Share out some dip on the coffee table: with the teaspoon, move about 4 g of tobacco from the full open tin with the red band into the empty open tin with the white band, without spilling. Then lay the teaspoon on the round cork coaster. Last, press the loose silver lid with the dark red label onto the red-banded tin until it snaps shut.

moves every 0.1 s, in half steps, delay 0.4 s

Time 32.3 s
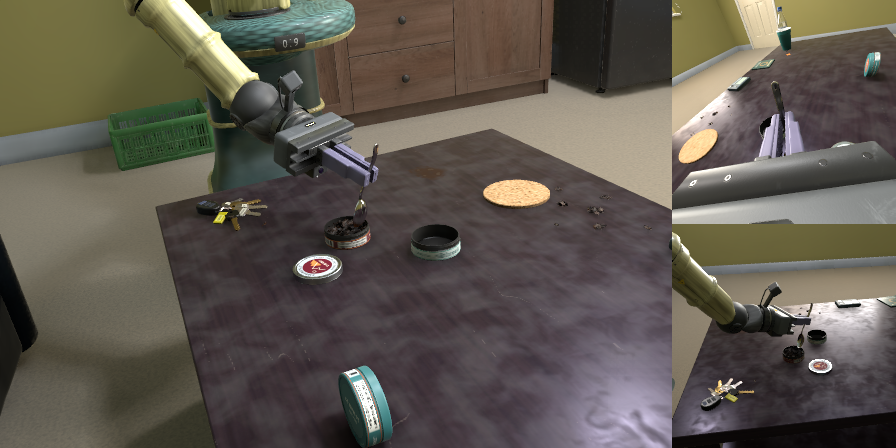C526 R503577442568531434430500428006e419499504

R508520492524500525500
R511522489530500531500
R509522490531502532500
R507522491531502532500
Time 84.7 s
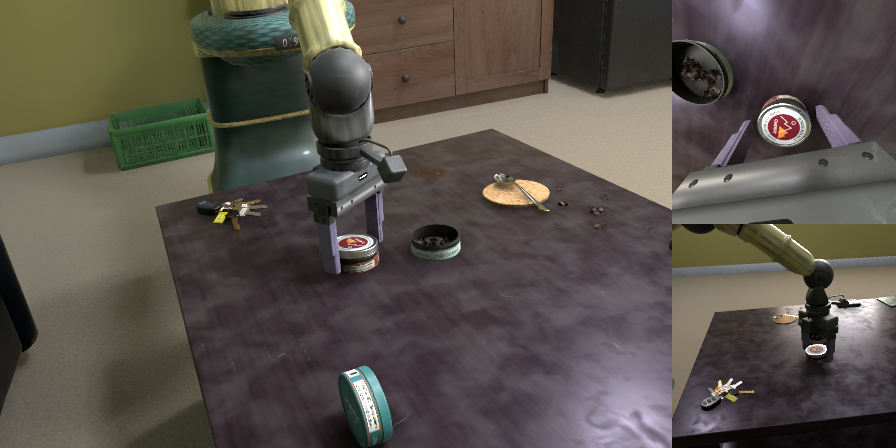C526 R495601434499600501443500418086e481502500

R500506500500474500500e502506499
R500506500500488500460
R500502500500496500460
R498500501500500500460
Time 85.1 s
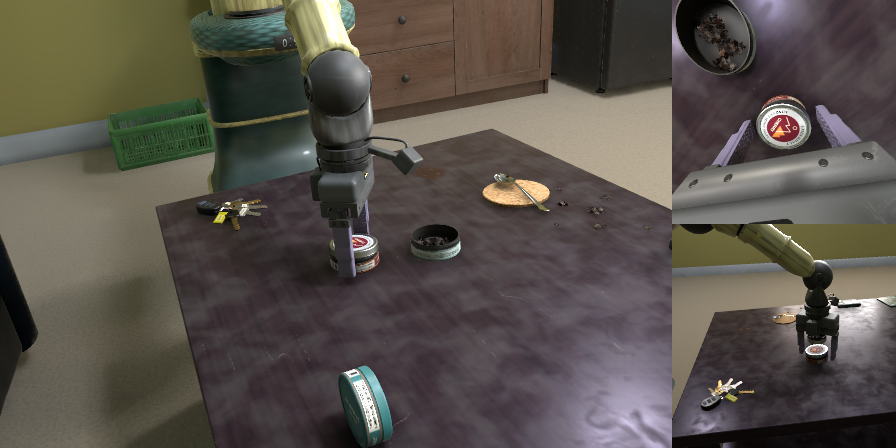C526 R496602434500600500481500402086e478502499

R500500500500502500460
R500500500500502500490
R500500500500500500490
R500500500500500500490
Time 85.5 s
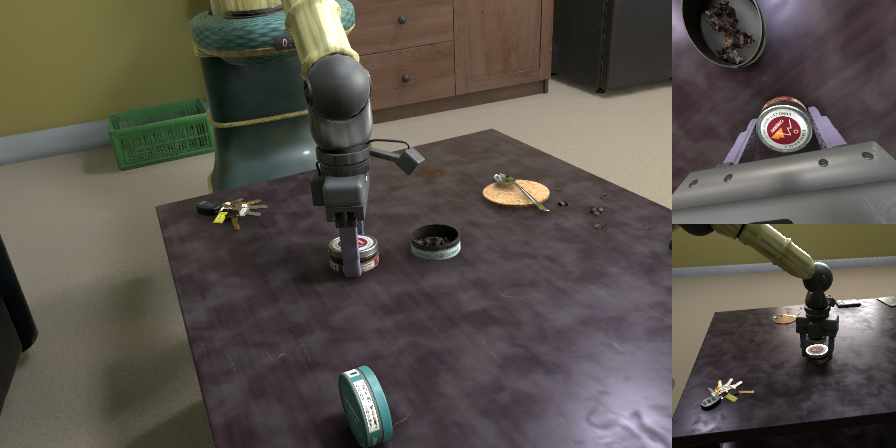C526 R496603434500600500490500401066e478503499

hold
hold
hold
hold
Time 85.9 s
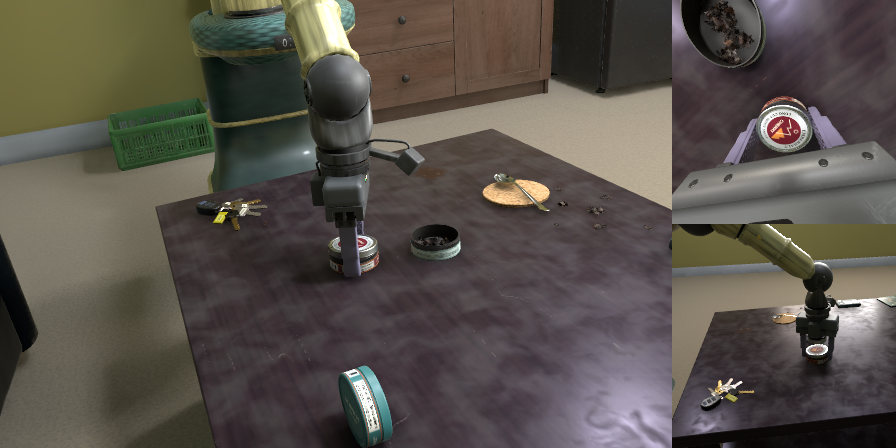C526 R495603434500600500489500401065e478503499

R500500500500500500512
hold
hold
R500498500
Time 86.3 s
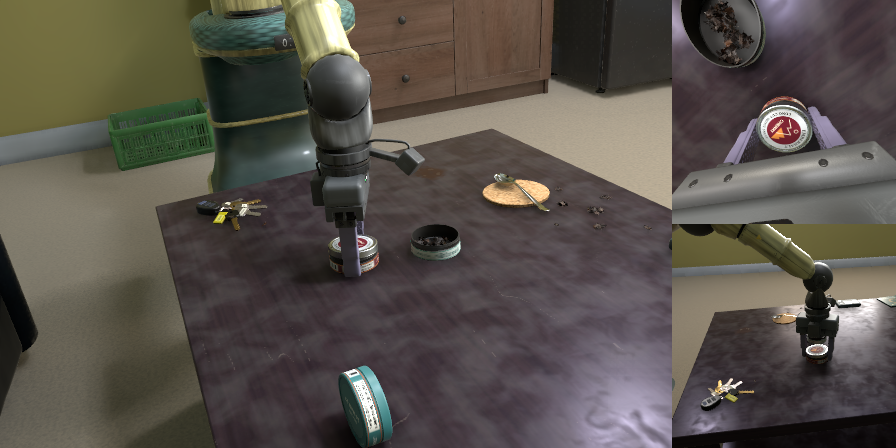C526 R496603434500600500489500401065e478503499

R500494500
R500490500
R500480500
R500468500
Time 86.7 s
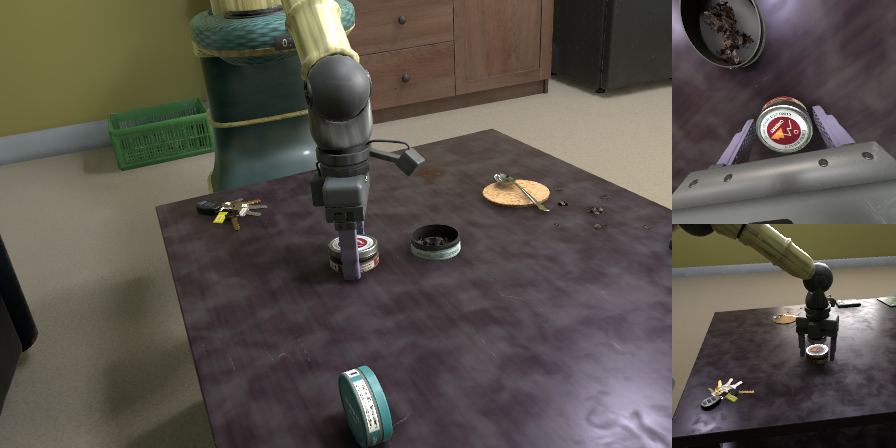C526 R496603434500600500489500401077e478503499

R500464500
R500470500
R501482502
R500490500
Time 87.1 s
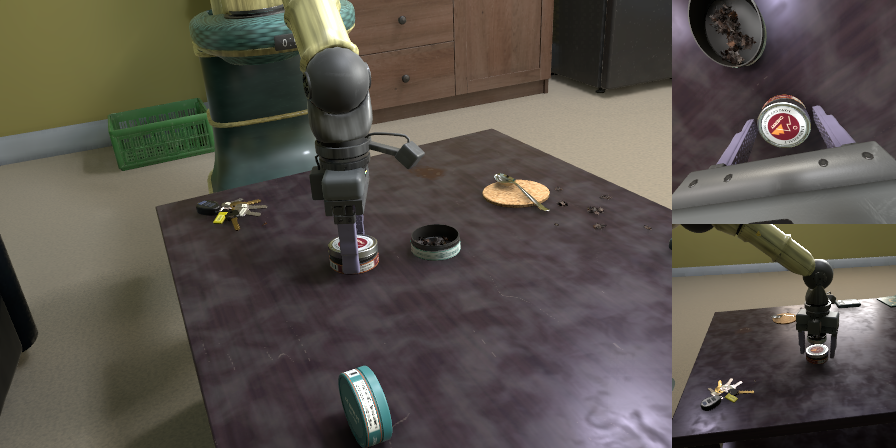C526 R496600434500600500489500401077e478502499

hold
hold
R500500500500500500460
R500500500500500500460
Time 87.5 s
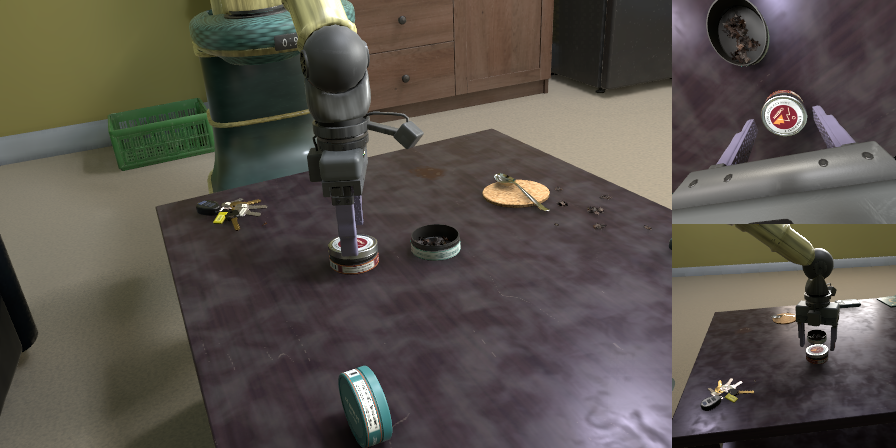C526 R496594434500600500489500401077e478497500

R500500500500500500473
hold
hold
hold
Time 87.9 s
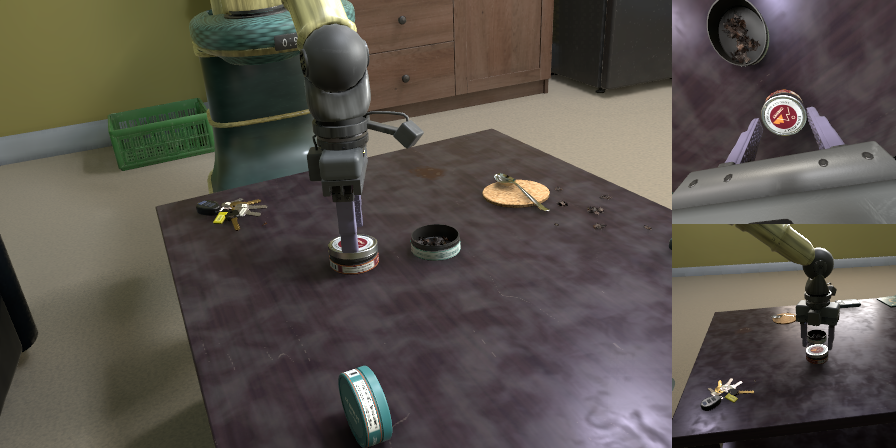C526 R496594434500600500489500401052e478496500

R500504500
R499508498
R499510498
R498506496
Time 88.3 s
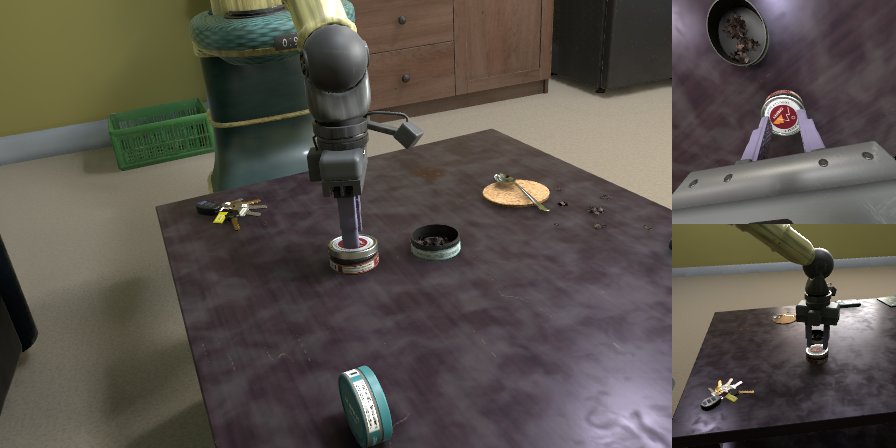C526 R496595434500600500489500401036e478497500

R498508496
R499510498
R497514499
R497518499
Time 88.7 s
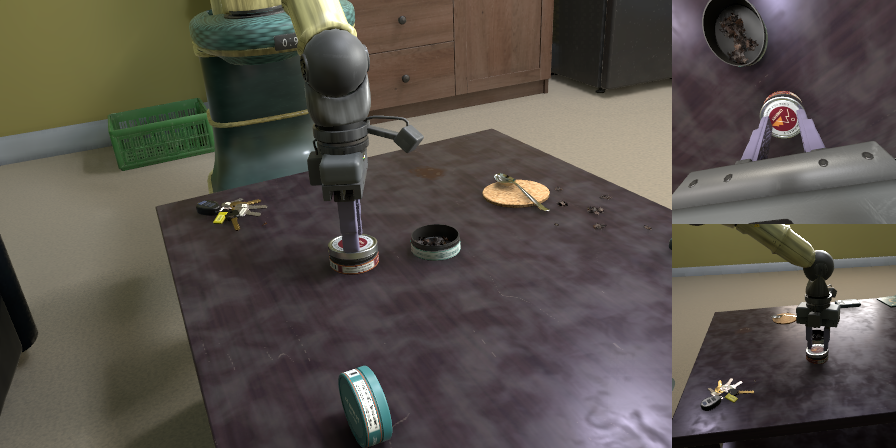C526 R496596434500600500489500401035e478498500

R497522499
R498528501
R498532501
R497536503
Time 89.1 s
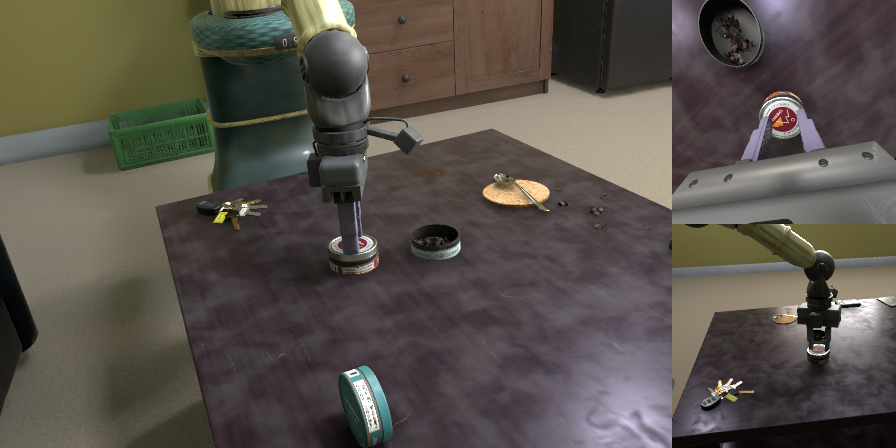C526 R495596433500600499489499401035e478499499

R497536503
hold
hold
hold
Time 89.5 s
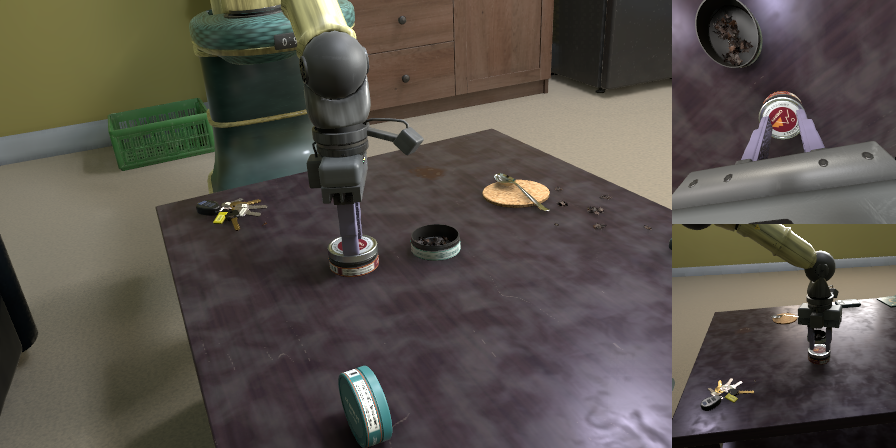C526 R495596432500600499489499401035e478500499

hold
hold
hold
hold
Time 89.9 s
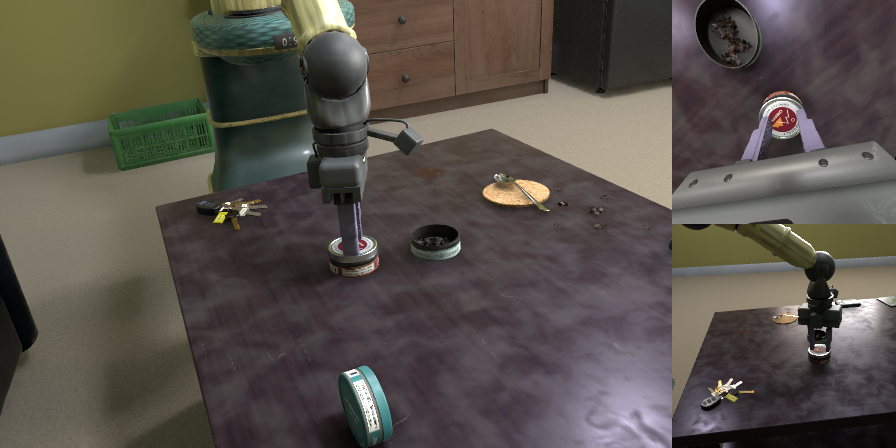C526 R495596432500600498489498401035e478500499

hold
hold
hold
hold
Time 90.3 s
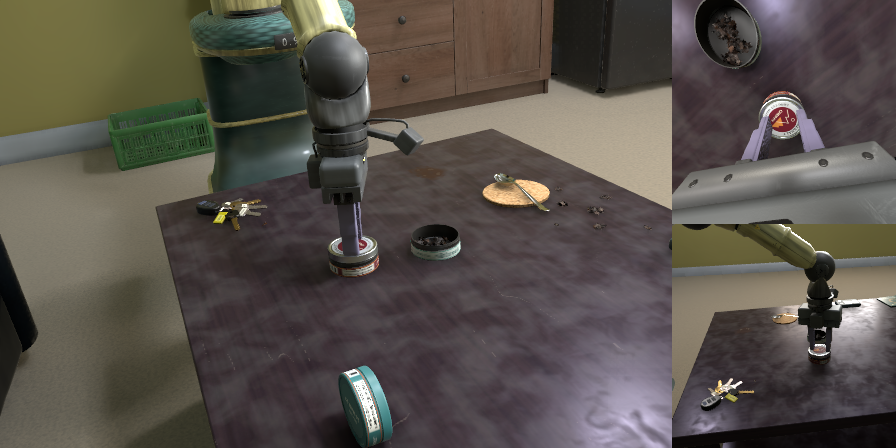C526 R495596432500600498489498401035e478500499

hold
hold
hold
hold
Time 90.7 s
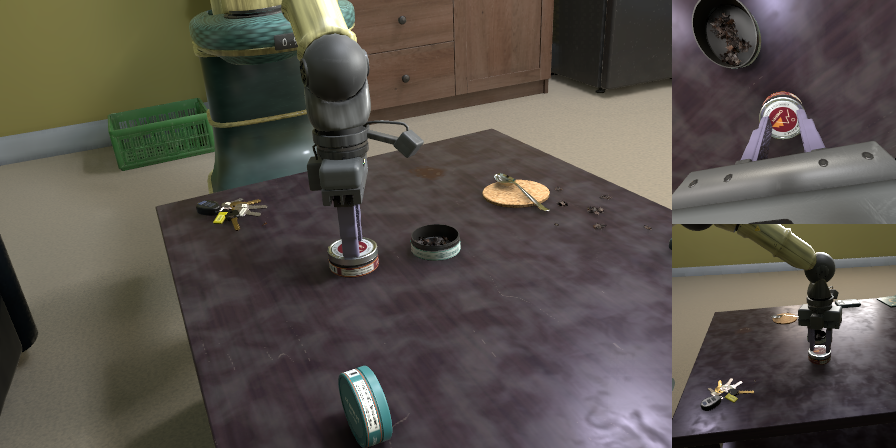C526 R495598432500600499489499401036e478501499

hold
hold
hold
hold
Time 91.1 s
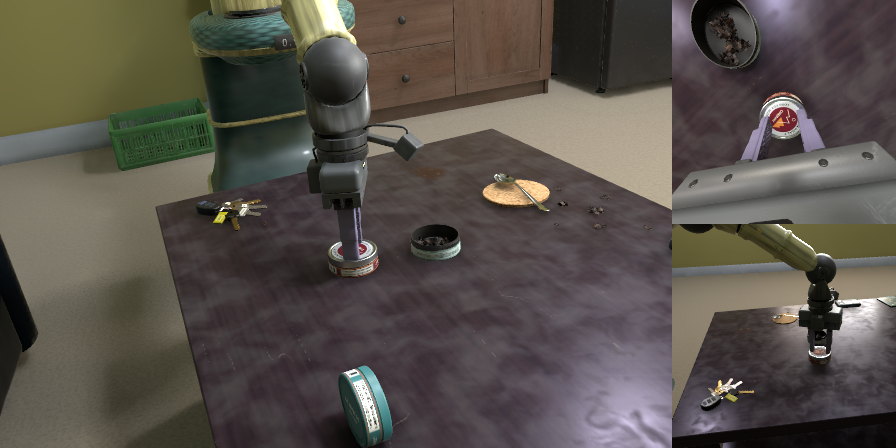C526 R495598432500600499489499401036e477502499

hold
hold
hold
hold
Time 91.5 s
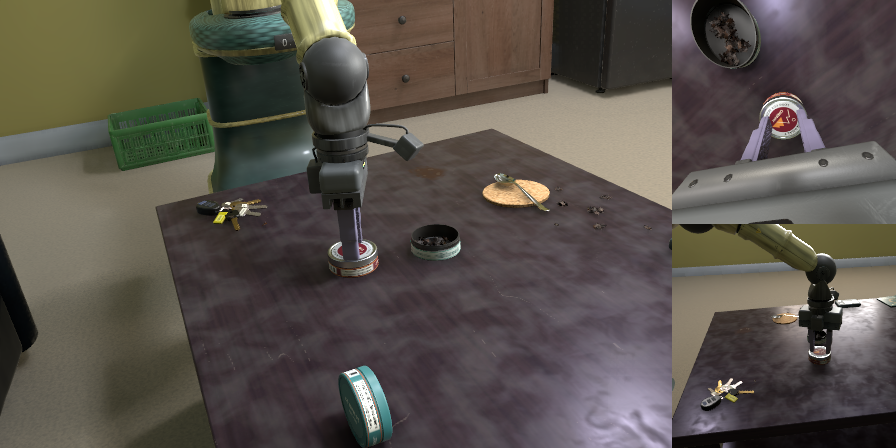C526 R495598432500600500489500401036e477502499

hold
hold
hold
hold
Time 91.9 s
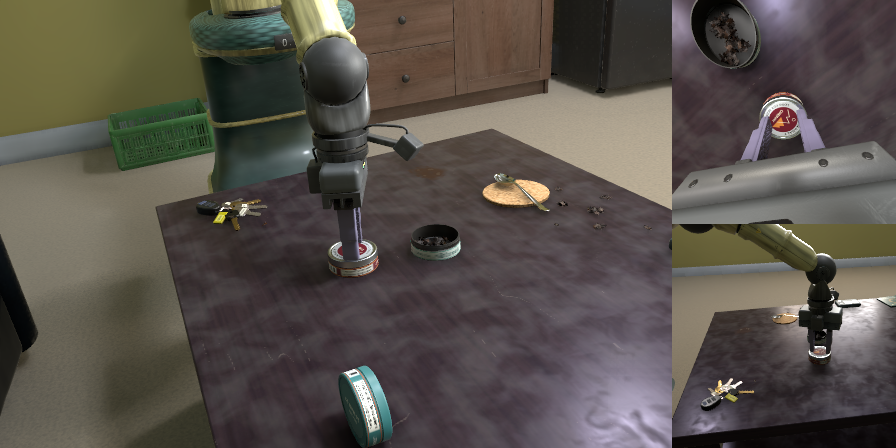C526 R495598432500600500489500401036e477502499

hold
hold
hold
hold
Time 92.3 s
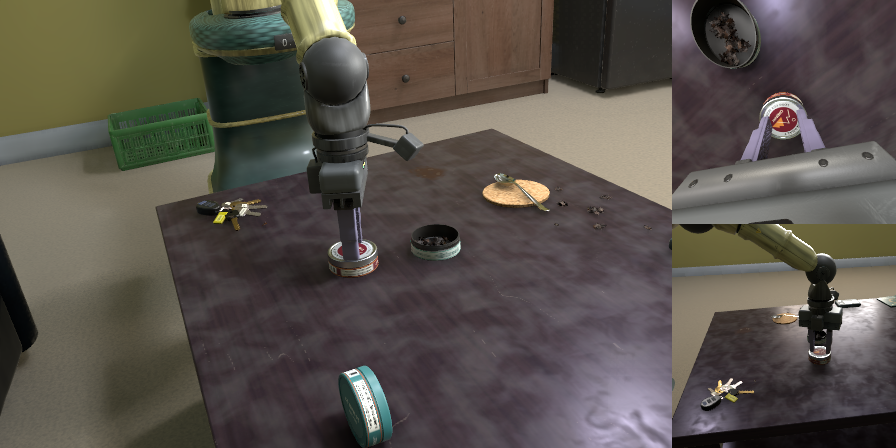C526 R495598432500600500489500401036e477502499

hold
hold
hold
hold
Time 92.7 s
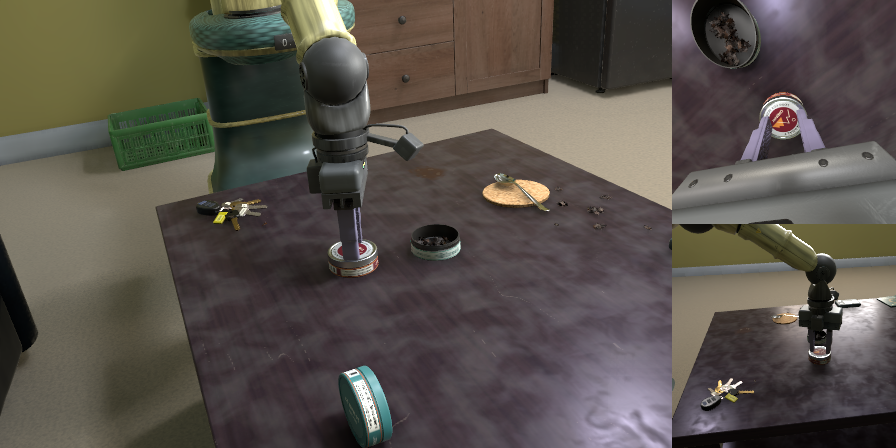C526 R495598432500600500489500401036e477502499

hold
hold
hold
hold
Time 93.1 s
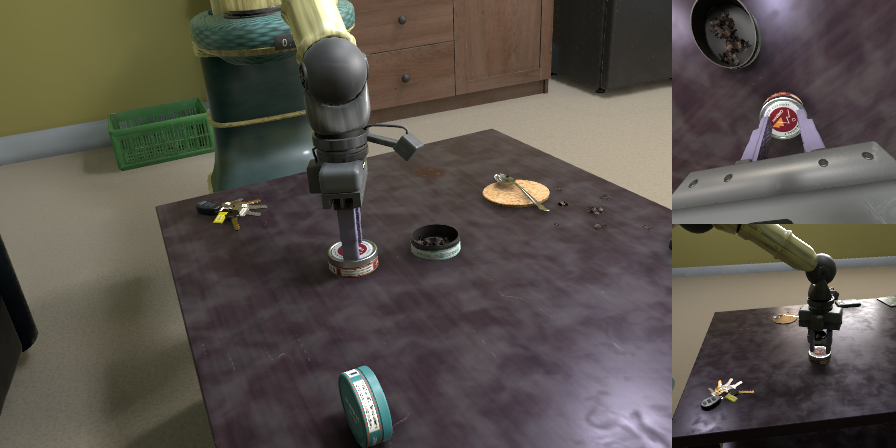C526 R495598432500600500489500401036e477502499

hold
hold
hold
hold
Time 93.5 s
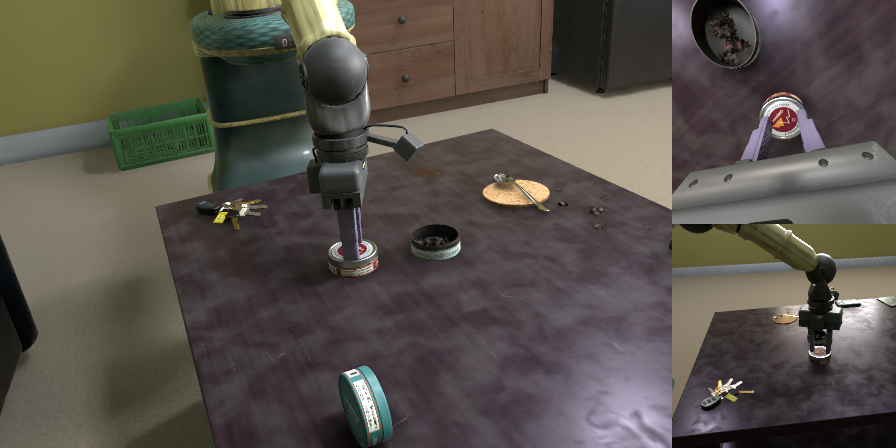C526 R495598432500600500489500401036e477502499

hold
hold
hold
hold
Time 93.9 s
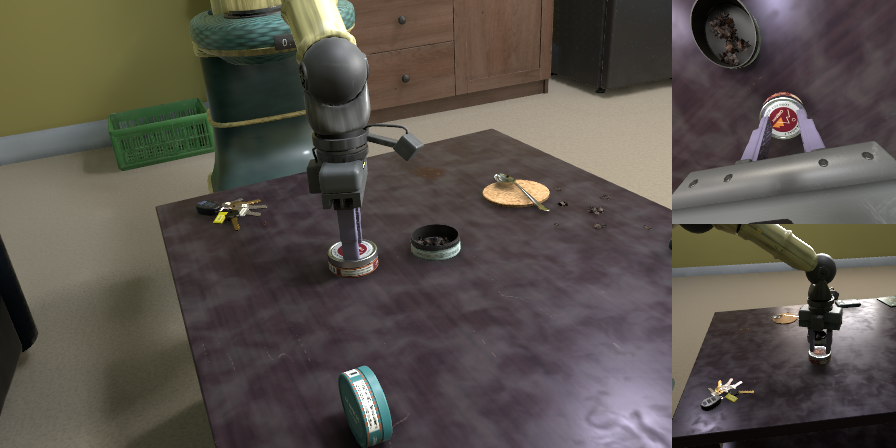C526 R495598432500600500489500401036e477502499

hold
hold
hold
hold
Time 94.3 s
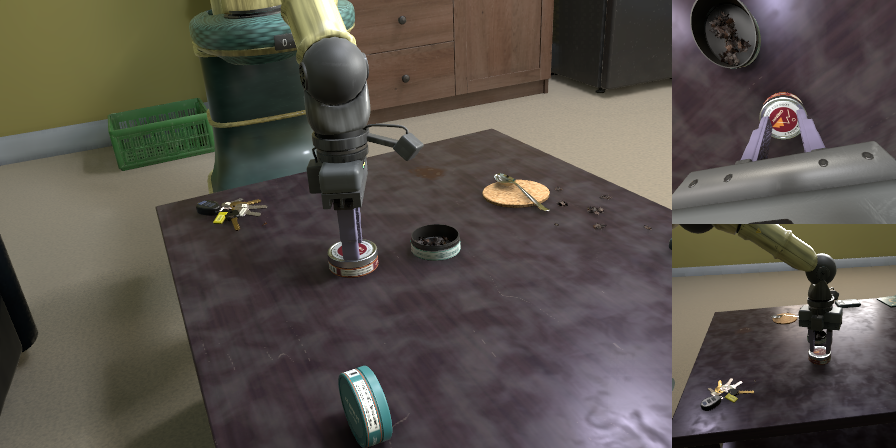C526 R495598432500600500489500401036e477502499

hold
hold
hold
hold
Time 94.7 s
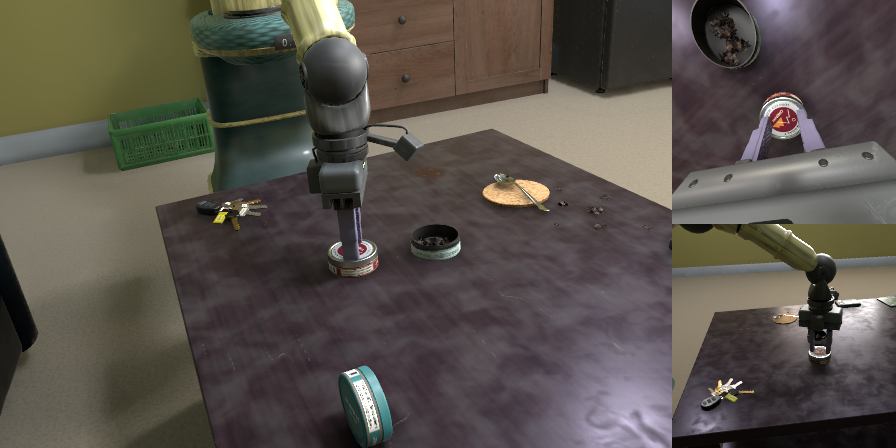C526 R495598432500600500489500401036e477502499

hold
hold
hold
hold
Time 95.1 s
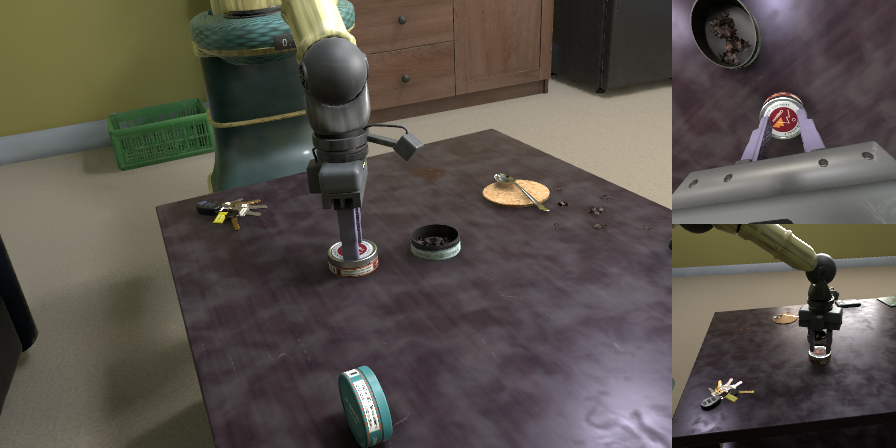C526 R495598432500600500489500401036e477502499

hold
hold
hold
hold
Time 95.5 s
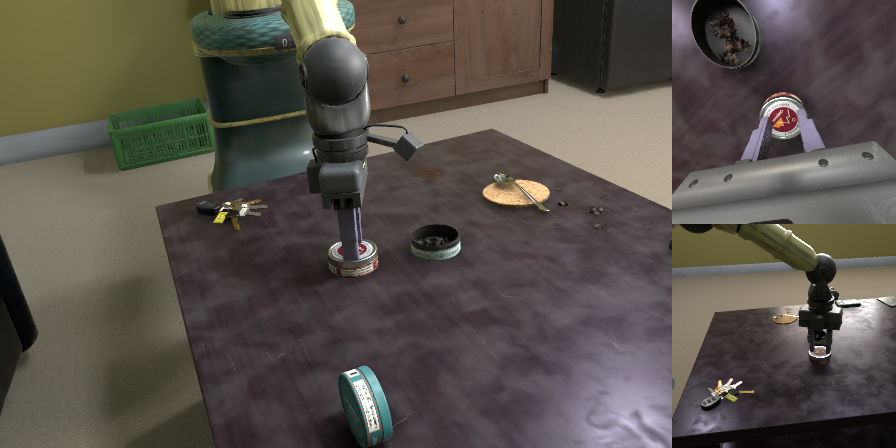C526 R495598432500600500489500401036e477502499

hold
hold
hold
hold
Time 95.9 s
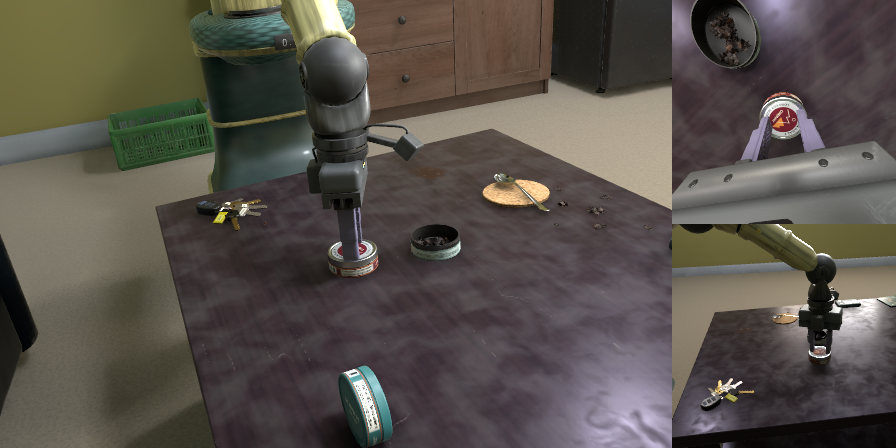C526 R495598432500600500489500401036e477502499

hold
hold
hold
hold
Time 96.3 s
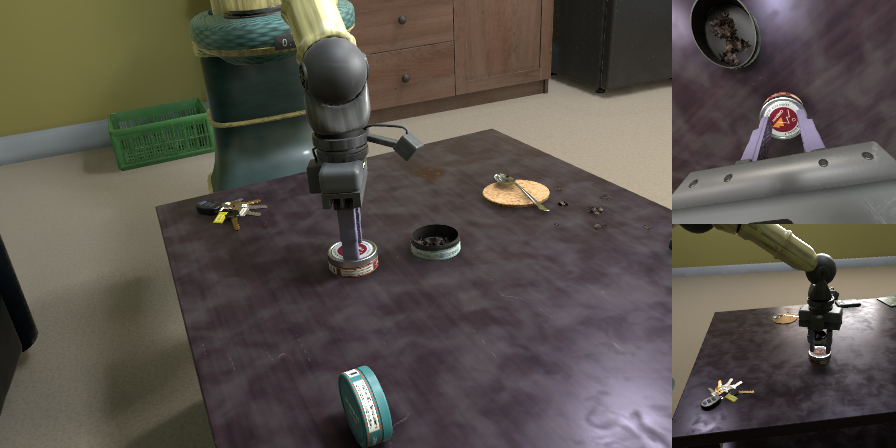C526 R495598432500600500489500401036e477502499

hold
hold
hold
hold
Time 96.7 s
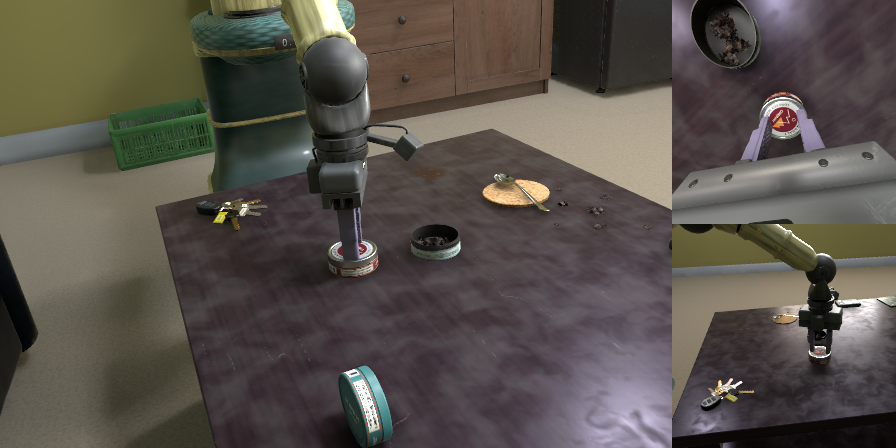C526 R495598432500600500489500401036e477502499

hold
hold
hold
hold
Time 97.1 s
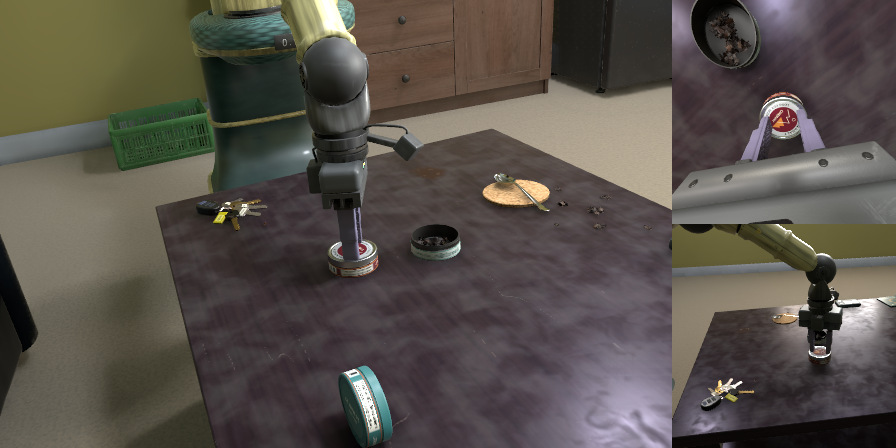C526 R495598432500600500489500401036e477502499

hold
hold
R498518505
R500512504
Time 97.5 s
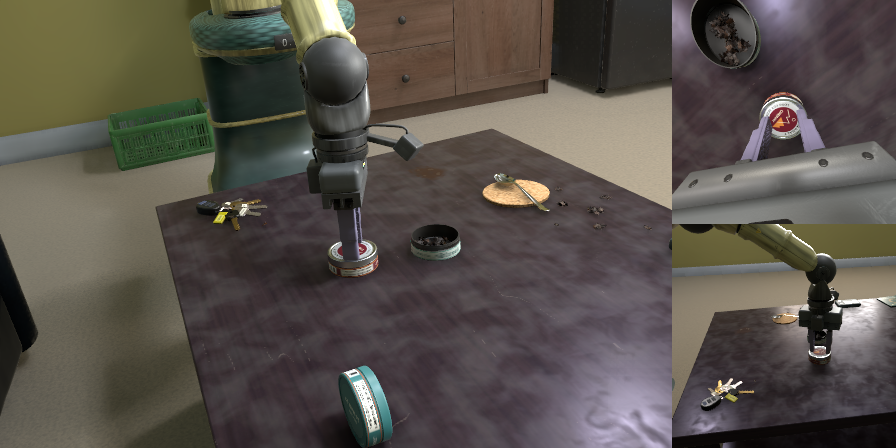C526 R495598432500600500489500401036e477502499

R500500504
R500488504
R501480502
R500482500500500500540
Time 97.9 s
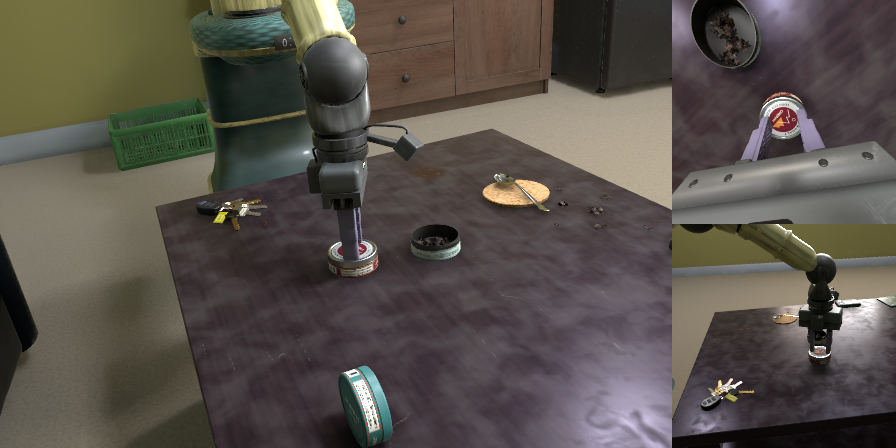C526 R495598432500600500489500401036e477502499

R500492500500500500540
R500498500500500500540
R500500500500500500525
hold
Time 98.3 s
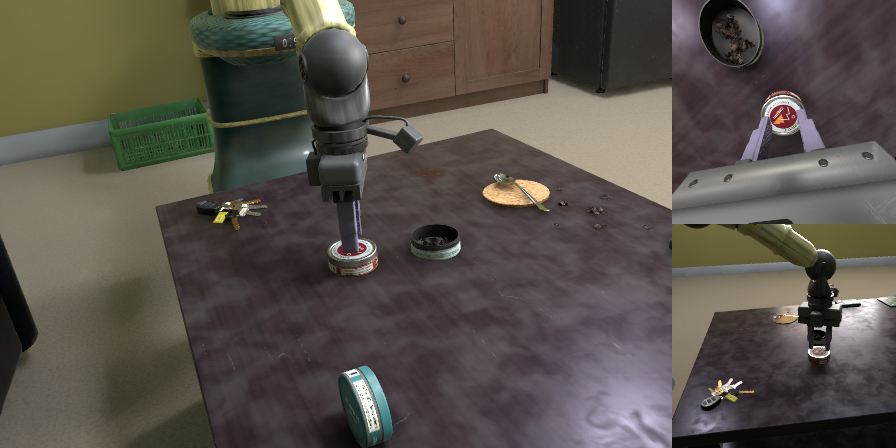C526 R495595433500600500489500401036e477499499

hold
hold
R500506500
R500512500
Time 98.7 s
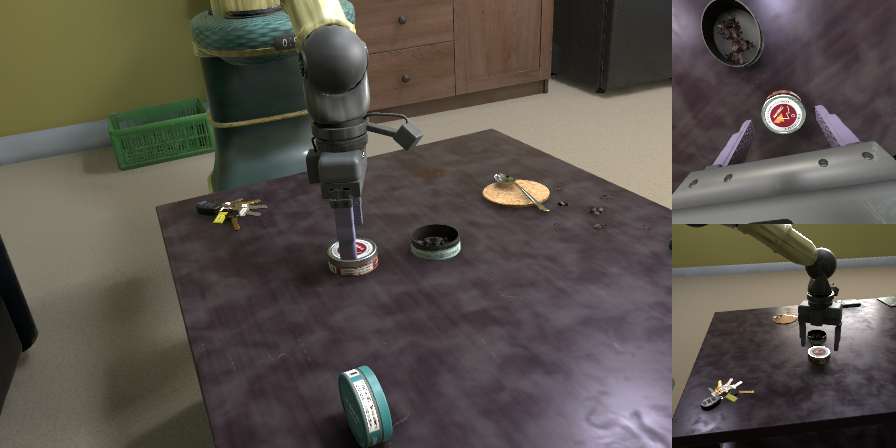C526 R495594433500600500489500401084e477499499

R500516500
R500514500
R500508500
R500502500
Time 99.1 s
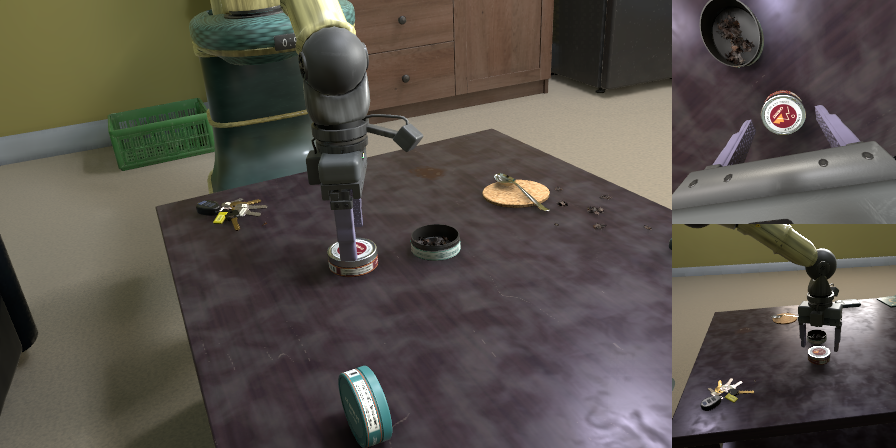C526 R495595433500600500489500401084e477499499

R500500500500500500460
R500500500500500500460
R500500500500500500460
R500500500500500500460
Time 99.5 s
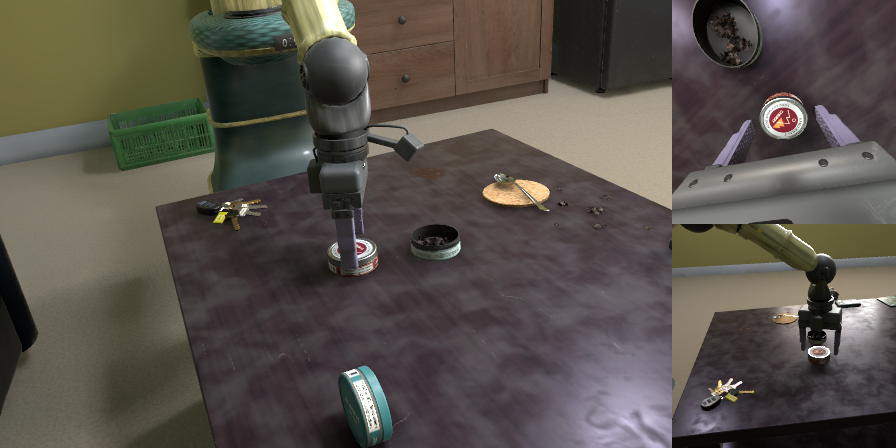C526 R495598433500600500489500401084e477501499

R500500500500500500490
R500500500500500500490
R498502501500500500460
hold
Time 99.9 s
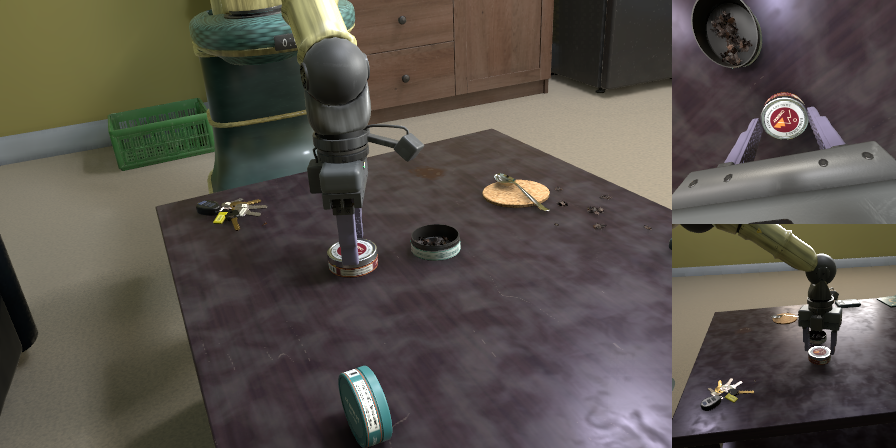C526 R495598433500600500489500401064e477502499

hold
R500502500
R500500500
hold
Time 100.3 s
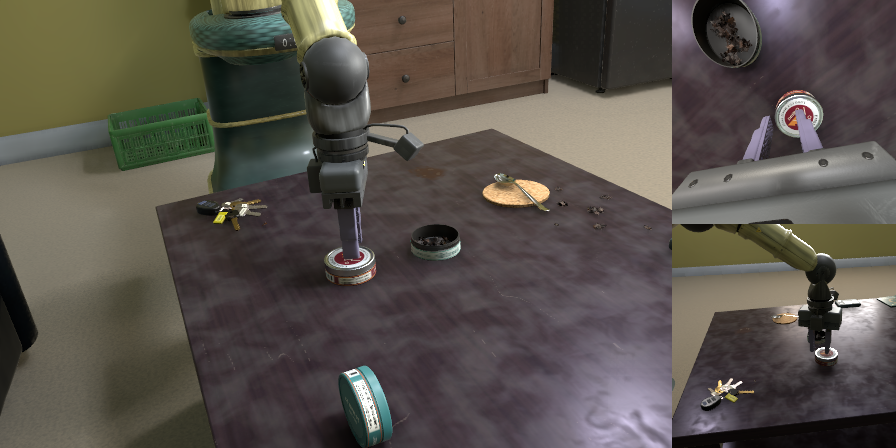C526 R495598432500600500489500401022e477501499

hold
hold
hold
hold
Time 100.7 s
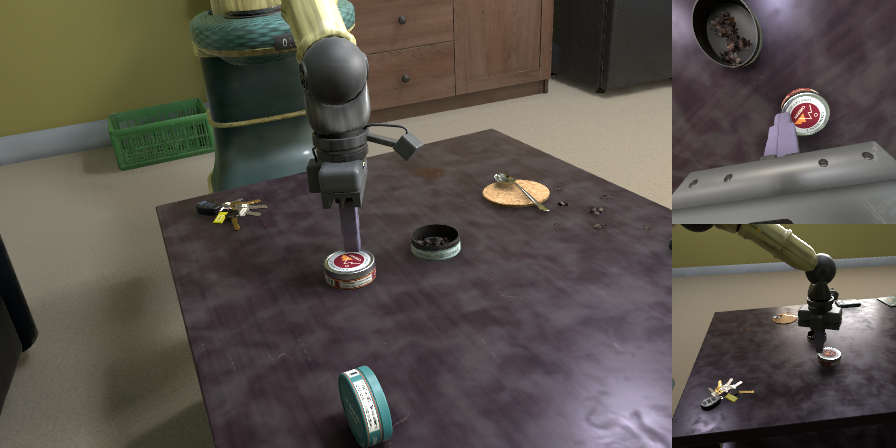C526 R495598433500600500489500401000e477501499

hold
hold
hold
hold
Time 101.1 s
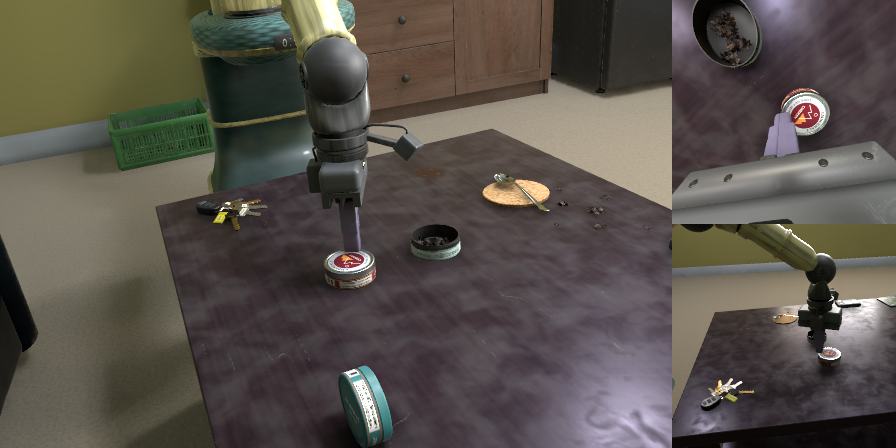C526 R495598433500600500489500401000e477501499

hold
hold
hold
hold
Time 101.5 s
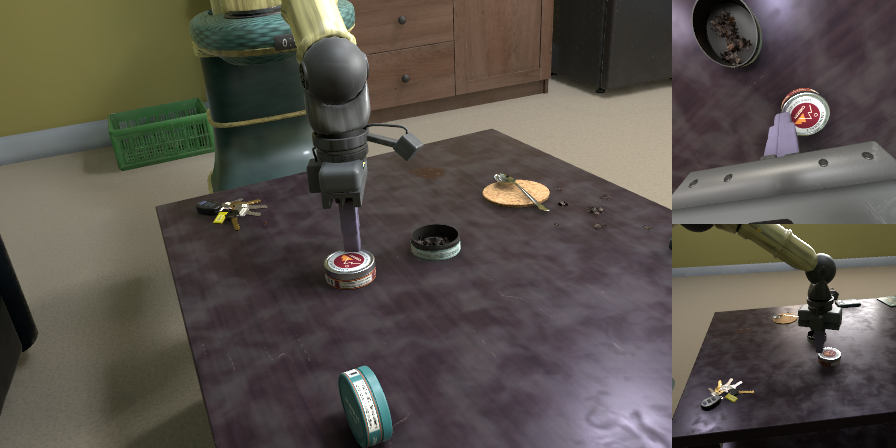C526 R495598433500600500489500401000e477501499

hold
hold
hold
hold
